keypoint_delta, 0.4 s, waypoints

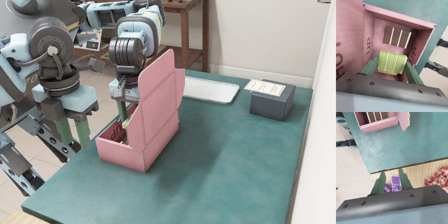R -205 385 514, 0 100 1, 91 0 -43, 36. L -115 502 750, 2 100 0, -90 1 43, 70. Base. Camera 583, -3 54 84, 100 5 0

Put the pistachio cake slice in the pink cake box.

R500500500 L501558499503499501495500505 B500500500
